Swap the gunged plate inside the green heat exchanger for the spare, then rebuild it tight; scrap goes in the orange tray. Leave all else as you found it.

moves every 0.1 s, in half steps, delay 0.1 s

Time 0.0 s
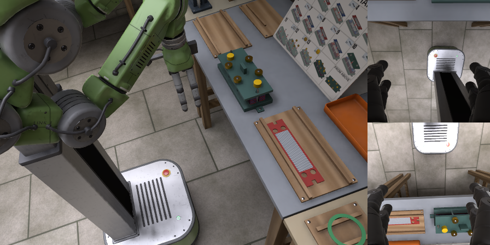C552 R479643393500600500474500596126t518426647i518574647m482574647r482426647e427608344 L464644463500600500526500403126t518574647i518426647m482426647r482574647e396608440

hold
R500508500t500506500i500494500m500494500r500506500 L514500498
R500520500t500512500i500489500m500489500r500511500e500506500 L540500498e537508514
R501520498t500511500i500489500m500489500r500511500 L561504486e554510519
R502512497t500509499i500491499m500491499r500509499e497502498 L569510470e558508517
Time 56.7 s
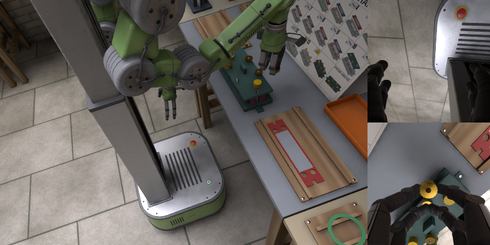C552 R551671433498600499441499419020t519482646i518518646m482505645r482495645e484631398 L439770490473596505527512405126t518574647i518426647m482426647r482574647e407650486

R578516507501594496500e563514523 Le500498500
R558534504501568496500
R536554503500542497500
R514566501500520497500
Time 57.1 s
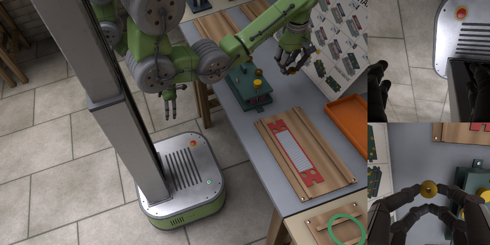C552 R565677434499600500406499466020t519482646i518518646m482505645r482495645e497633404 L439770490473596505527512405126t518574647i518426647m482426647r482574647e408650486

R501570498
R496570499
R496566499
R497552500
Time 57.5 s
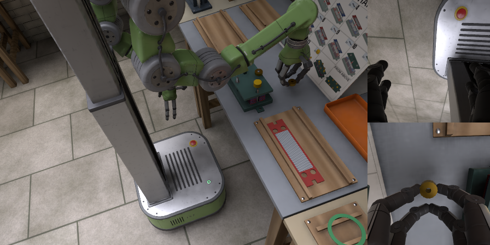C552 R567691434499600499404499472020t519482646i518518646m482505645r482495645e498640404 L439770489473596505527512405126t518574647i518426647m482426647r482574647e408650486

R498536499
R498516499
hold
hold
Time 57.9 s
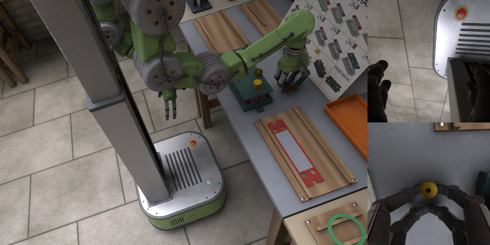C552 R567698434500600500404499472020t519482646i518518646m482505645r482495645e497643403 L439770489473596505527512405126t518574647i518426647m482426647r482574647e408650486

hold
hold
Rt500513495i500480492m500482490r500518490
Rt500499500i500499500m500499500r500501500
Ri500501500m500501500r500499500
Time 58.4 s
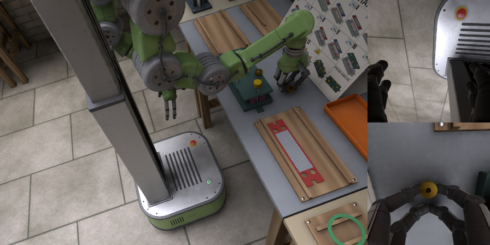C552 R566698434500600500404500471020t519482646i518518646m482505645r482495645e497643403 L439770489473596505527512405126t518574647i518426647m482426647r482574647e408650486

Rt500499500i500501500m500501500r500499500
Rt500499499i500501499m500501499r500499499
Rt500498499i500502499m500502499r500498499
Rt500494500i500506500m500510500r500490500
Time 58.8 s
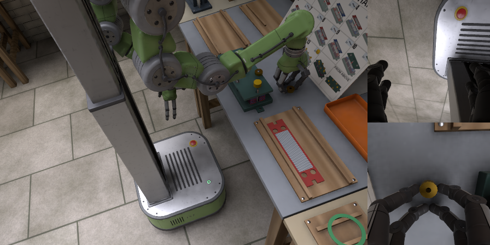C552 R566698434500600500404500471025t519479646i518521646m482507646r482493646e497643403 L439770489473596505527512405126t518574647i518426647m482426647r482574647e408650486

Rt500494501m500515501r500485501
Rt500497501i500503501
Rt500501501i500499501m500508501r500492501
R500492500t500503500
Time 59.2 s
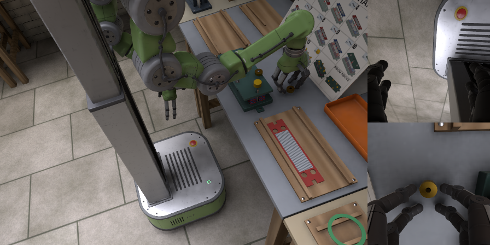C552 R566698434500600500404500471036t519474646i518526646m482520646r482480646e497643403 L439770489473596505527512405126t518574647i518426647m482426647r482574647e408650486

R500478500i500498500
R498454499t500499500i500501500m500503500r500497500
R498430499t500499500i500501500
R497414500500502500500m500502500r500498500
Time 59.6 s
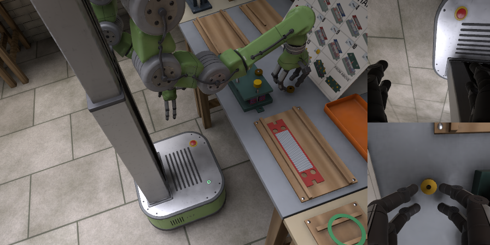C552 R566693434500600500404500471032t519476646i518524647m482523646r482477646e497642403 L439770489473596505527512405126t518574647i518426647m482426647r482574647e408650486

R496408502500506500500
R490420510500522500500
R478444518500544503500e498464506 Le500498500
R465468529500568503500e484468505 Le500500500
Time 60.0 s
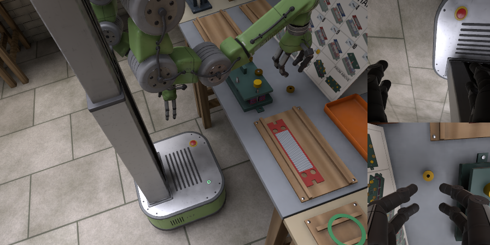C552 R566675435501600500402501478034t519475646i518525647m482525646r482475646e498635404 L439770489473596505527512405126t518574647i518426647m482426647r482574647e408650486

R455486536499590502500e476480504
R448496541500604500500e474494505
R449498544500608500500e476502504
R447500545500608500500e478502506
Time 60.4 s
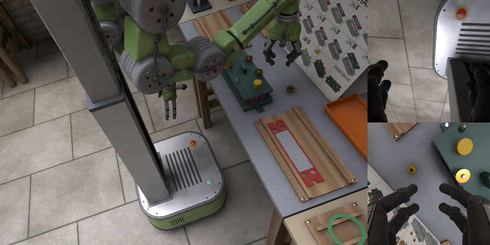C552 R556671443500600500411500546034t519475646i518525647m482525646r482475646e492631405 L439770489473596505527512405126t518574647i518426647m482426647r482574647e408649486

R447500545500608500500e478498503 Le500502500
R448500541502606501500e480498503
R449500539502604501500e483498502
R457502535503590500500e486504505
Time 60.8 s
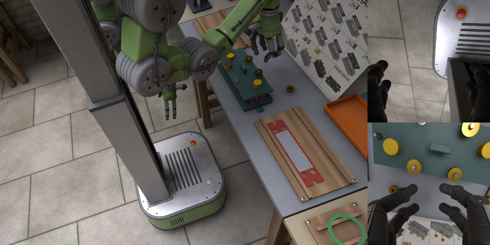C552 R546671452500600499460501591034t519475646i518525647m482525646r482475646e489631406 L439770490473596505527512405126t518574647i518426647m482426647r482574647e408650486

R468506526500566500500e490506503
R480522513502540501500e493510499
R491540505
R497546500500504500500
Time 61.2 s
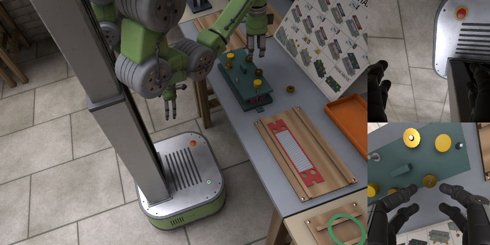C552 R539673457500600499509501600034t519475646i518525647m482525646r482475646e486632406 L439770490473596505527512405126t518574647i518426647m482426647r482574647e407650486

R501536498
R501524498t500505500i500495500m500495500r500505500
hold
Ri500495500m500495500
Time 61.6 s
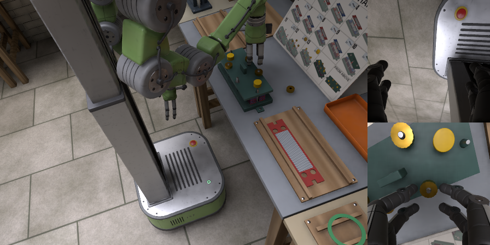C552 R539681458500600499510501599032t519476646i518524647m482524646r482476646e486636406 L439770489473596505527512405126t518574647i518426647m482426647r482574647e407650486

Rt500505500i500495500m500495500r500505500
Rt500499500i500495500m500495500r500505500
Rt500499500i500495500m500495500r500505500
Ri500500499m500495500r500505500
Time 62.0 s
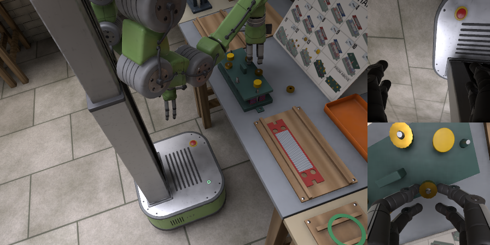C552 R539681458500600500510500599024t519479647i518519647m482517647r482483646e486636405 L439770489473596505527512405126t518574647i518426647m482426647r482574647e407650486

Ri500500499m500495500r500505500
Rm500495500r500505500
Rm500495500r500505500
Rm500495500r500505500
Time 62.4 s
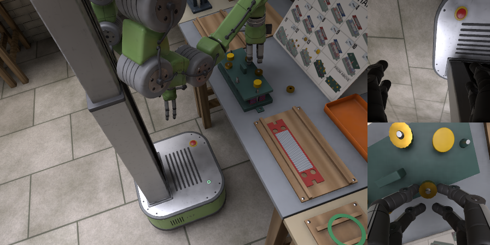C552 R539681458500600499510501599025t519479647i518520646m482511647r482488647e486636405 L439770490473596505527512405126t518574647i518426647m482426647r482574647e407650486

Ri500501500m500495500r500505500
Rm500495500r500505500
Rt500508497i500489496m500490495r500510495
Rt500524489i500467484m500469480r500530480
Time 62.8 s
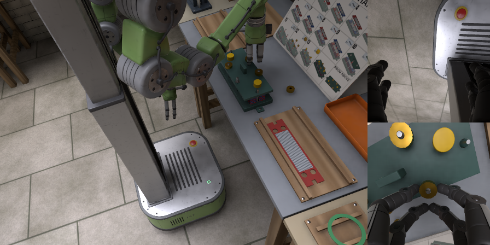C552 R539681458500600499510501599025t519479647i518520646m482507647r482493647e486636405 L439770490473596505527512405126t518574647i518426647m482426647r482574647e407650486

Rt500536479i500452467m500456461r500544461
Rt500538476i500449461m500454456r500546456
Ri500450462
Rm500455458r500545458
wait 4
R498496499
hold
hold
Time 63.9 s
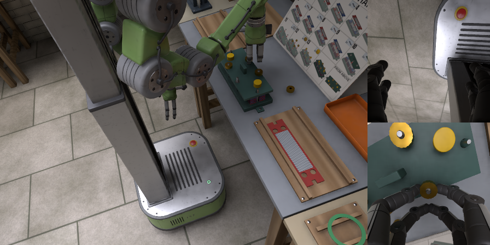C552 R539681458500600499510501599018t519483645i518517645m482504645r482496645e486636405 L439770490473596505527512405126t518574647i518426647m482426647r482574647e407650486

R499496502502476501500
R499496507502452501500
R498496509500440500500
R497496508500438500500
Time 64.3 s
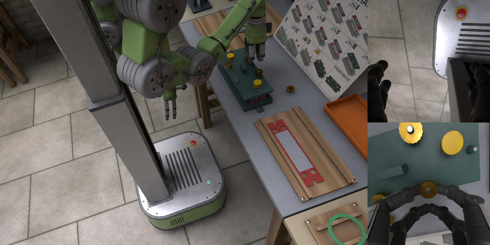C552 R539681459500600500484500599019t521483645i518518645m482504645r482496645e486635406 L439770490473596505527512405126t518574647i518426647m482426647r482574647e407650486

R494496508500436500500
R495496506499440502500
R495496504499460502500
R497496500
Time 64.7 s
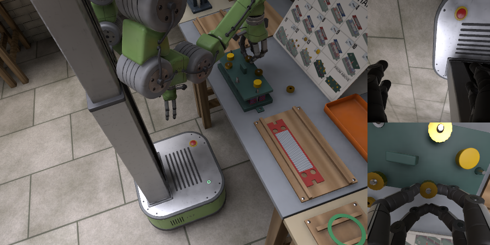C552 R539681460500600499450500586019t520483645i518517645m482504645r482496645e486634406 L439770490473596505527512405126t518574647i518426647m482426647r482574647e407650486

hold
hold
hold
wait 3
R496496502500470500500t498536478i501451463m500455459r500545459
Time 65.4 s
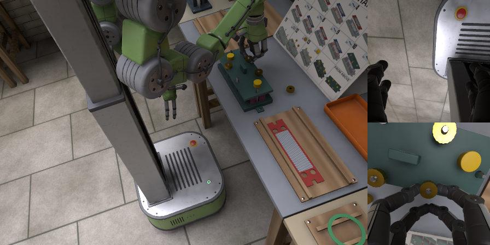C552 R538681460500600500447500585019t520483645i518517645m482504645r482496645e486634406 L439770490473596505527512405126t518574647i518426647m482426647r482574647e407650486

R492496504500442500500t499535479i501451464m500456460r500544461
R491496505500428500500i501451464
R491496505499432502500t500527486i501460476m500464473r500536473e497480500 Le500502500
R493496502499456502500t500510496i501485494m500486493r500514493
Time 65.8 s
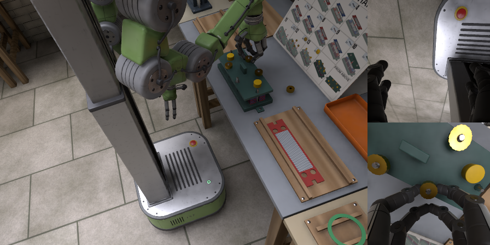C552 R537681461500600500423500563019t519483645i518517645m482504645r482496645e485632406 L439770490473596505527512405126t518574647i518426647m482426647r482574647e407650486

R496496499500482500500t499500500i500500501m500500501r500500501
R498496499t500499500i500501500m500501500r500499500
Rt500499499i500501499m500501499r500499499
Rt500499499i500501499m500501499r500499499
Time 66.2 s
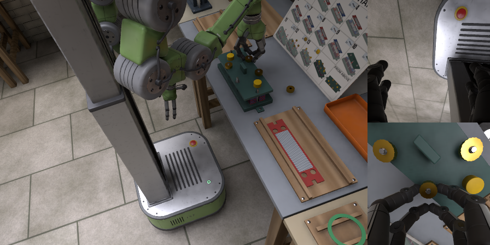C552 R537681462500600500412500547024t519480646i518520646m482507646r482493646e485630406 L439770489473596505527512405126t518574647i518426647m482426647r482574647e407650486

Rt500495500i500505500m500506500r500494500
Rt500491501i500508501m500514501r500486501
Rt500493501i500506501m500515501r500485501
Rt500498501i500502501
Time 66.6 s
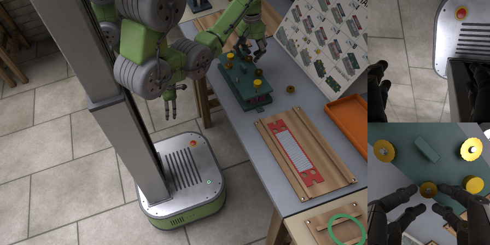C552 R537681462500600500412500547036t519473646i518526646m482515646r482485646e485630406 L439770490473596505527512405126t518574647i518426647m482426647r482574647e407650486

R498498499t500502500i500498500m500506500r500494500
R498488499t500504500m500503500r500497500
R500478497500504500500t500502500i500497500m500497500r500502500
R497478490500526500500t500506500i500492500m500496500r500505500
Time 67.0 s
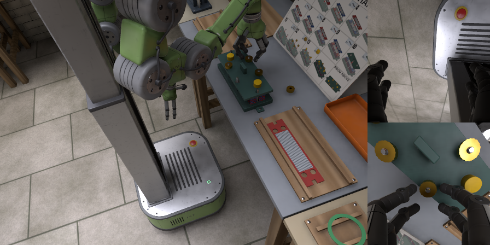C552 R536679462500600500412500547034t519475646i518525647m482524646r482476646e485630406 L439770489473596505527512405126t518574647i518426647m482426647r482574647e407650486

R492488484500550500500t500510500i500490500m500496500r500506500
R489500479500562500500i500495500m500496500
R490510480500564500500t500504500i500495500m500496500r500504500
R494516488500564500500t500504500i500495500m500496500r500504500
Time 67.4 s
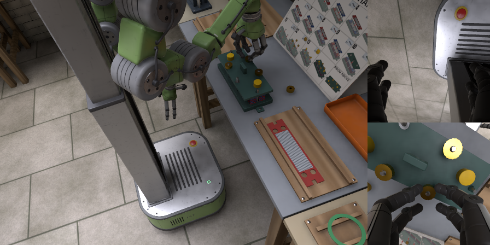C552 R535678458500600500438500578016t519485646i518517647m482518646r482482646e483632404 L439770489473596505527512405126t518574647i518426647m482426647r482574647e407650486

R498518496500560500500t500504500i500495500m500496500r500504500
R498512499500540500500i500495500m500496500r500504500
R500504500500506500500t500504500i500495500m500496500r500504500
R500500500500452500500t500504500i500495500m500495500r500504500
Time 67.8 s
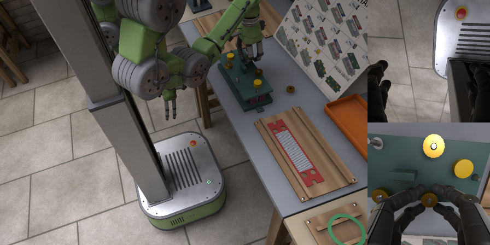C552 R534681458500600500463500593007t519488646i518512647m482514646r482487646e483635403 L439770490473596505527512405126t518574647i518426647m482426647r482574647e407650486

R500498497500404500500t500504500i500494499m500495500r500504500
R500498497500382500500t500504500i500494499m500495500r500504500e496472495 Le500502500
R498500499499376502500t500504500i500496500m500495500r500504500
R498500499499376502500i500499499m500495500r500502500e498486499
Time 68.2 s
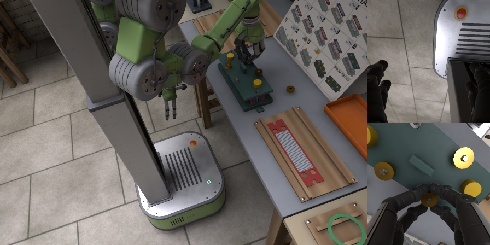C552 R535680458500600500408500540000t519494646i518508647m482508647r482490647e482630403 L439770490473596505527512405126t518574647i518426647m482426647r482574647e407650486

R498500499500376500500t500506497i500488494m500490495r500511495e500502500 Le503498500
R500498497502376501500t500521488i500468480m500471482r500531482
R500498497500374500500t499531477i500454462m500459465r500545464e500498500
R500498497500374500500t499533475i500452457m500457461r500547460e500502500
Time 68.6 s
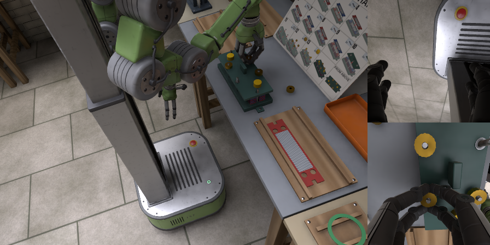C552 R534681458499600500407499463000t519497645i518506646m482503645r482493646e482630403 L439770490473596505527512405126t518574647i518426647m482426647r482574647e407650486

R500496497500376500500i500454459m500460464r500544461
R501496498502378501500m500461465e500498500
R501496498500376500500e502506501 Le503498500
R500496497500376500500i500453458r500545461
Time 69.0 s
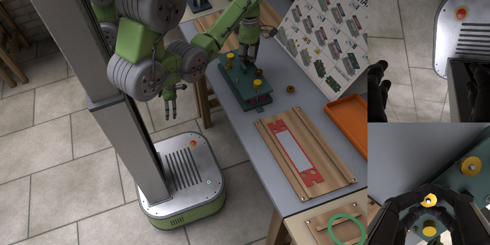C552 R534681458500600500470500404000t519499644i518506646m482500643r482495645e482629403 L439770490473596505527512405126t518574647i518426647m482426647r482574647e407650486

R500496497500376500500t499528478e500498500
R500496497502376501500t499526480e500502500 Le503500500
R500498497500376500500
R498498499500376500500i500452457e500494500
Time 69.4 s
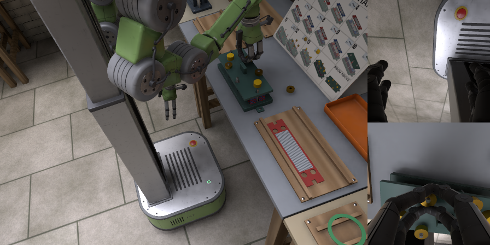C552 R535680458500600500557500418000t520502642i518506647m482500643r482493646e482630403 L439770490473596505527512405126t518574647i518426647m482426647r482574647e407650486

R498498499499384502500t498525481i500452457r500545461e502500501
R498498499499426502500t499517488i500461470m500471477r500536473
R498498499500470500500t499499499i500485490m500493495r500514491
Rt499485504i500504498m500512503r500496499
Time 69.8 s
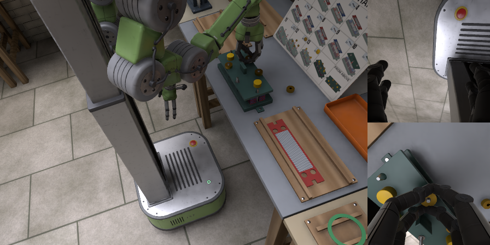C552 R535680458500600499595500470000t520502642i518508648m482500643r482493646e482629403 L439770490473596505527512405126t518574647i518426647m482426647r482574647e407650486

Rt499484505i500506499m500515504r500492501
Rt499485505i500508500
Rt499491503i500507501m500510503
Rt499498501i500503500m500504501
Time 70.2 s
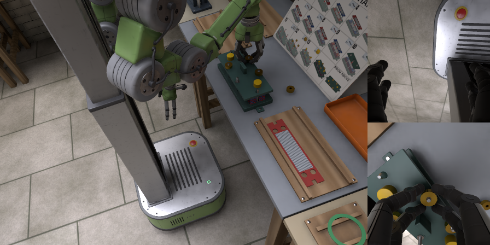C552 R534680458500600500596500471012t519485646i518513646m482513646r482487647e482629403 L439770489473596505527512405126t518574647i518426647m482426647r482574647e407650486

Rt500501500i500501500m500501500
Ri500499500m500499500
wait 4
R501502498
R501504498
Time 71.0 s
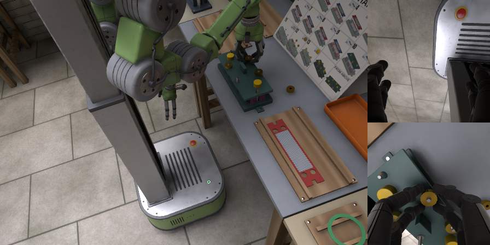C552 R534680458500600500596500471013t519485647i518514646m482515647r482485647e482629403 L439770489473596505527512405126t518574647i518426647m482426647r482574647e407650486

hold
hold
hold
R498492499500548500500
R498486499502598501500
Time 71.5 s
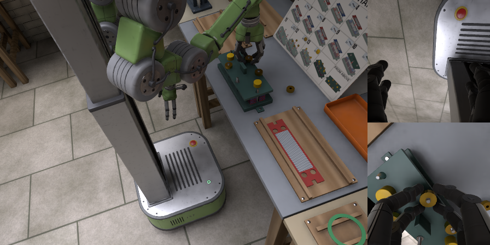C552 R535681458500600500596500471013t519485647i518514646m482514647r482485647e482629403 L439770489473596505527512405126t518574647i518426647m482426647r482574647e407650486

R499490502502620501500
R500496500500620500500
R500500500498620499500
R500500500500620500500
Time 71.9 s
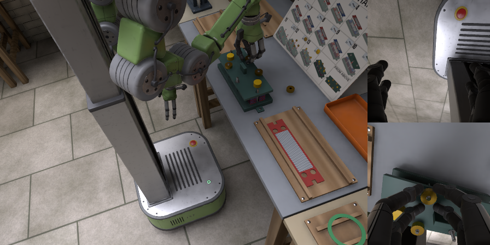C552 R535679458500600500548500412013t519485647i518514646m482514647r482485647e483633403 L439770489473596505527512405126t518574647i518426647m482426647r482574647e407650486

R498500499500620500500
R498498499500620500500
R496502499500620500500
R498500499498620499500e503512502
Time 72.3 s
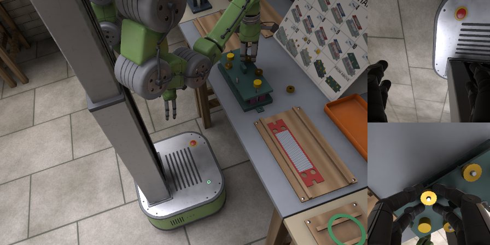C552 R535679458499600500464500407013t519485647i518514646m482514647r482485647e484637404 L439770490473596505527512405126t518574647i518426647m482426647r482574647e407650486

R500500500500620500500e502500501
R500500500500620500500
R501498498500620500500e502502501
R498500499500620500500i500503501e500500500
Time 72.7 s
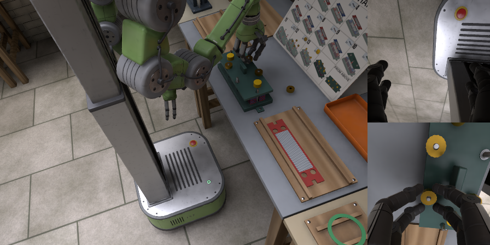C552 R535679458500600500405500467011t519485647i518512646m482514647r482485647e484639405 L439770490473596505527512405126t518574647i518426647m482426647r482574647e408650486

R498500499498620499500e500500500
R498500499500620500500i500501500e500500500
R500498500501620498500e500498500
R498500499501622498500e500500500
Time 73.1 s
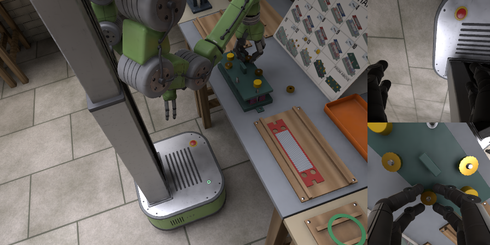C552 R535679458500600500414500551014t519485647i518515647m482514647r482485647e484639405 L439770490473596505527512405126t518574647i518426647m482426647r482574647e408650486

R498500499500620500500e502502501
R500500497500620500500e502500501
R501498498500620500500e502498501
R500500500500620500500e502498501
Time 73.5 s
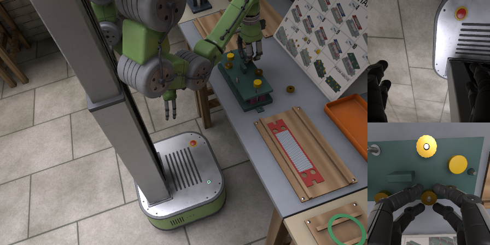C552 R534679458500600500483500599014t519485647i518515646m482514647r482485647e484639405 L439770489473596505527512405126t518574647i518426647m482426647r482574647e408650486

R500502500500620500500e502504501
R498506499501622498500t500503500i500498500m500497500r500503500e498506499
R500508497501622498500t500506500i500495500m500495500r500506500
R498506499500612500500m500495500
